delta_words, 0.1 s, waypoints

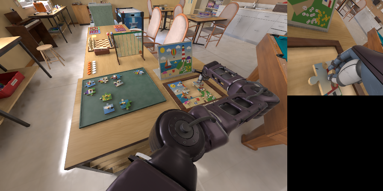R 408 459 544, 1 100 2, 54 -3 84, 5, tips 12 32 105, 20 49 106, 5 48 105, -8 35 51, -17 34 47. Base. Head -60 48. Camera 511, 0 74 67, 100 0 0

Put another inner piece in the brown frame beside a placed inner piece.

R down 6 tipaway 0 close 5t501505498i499498499m501497499r500500500l499499501 B499499500
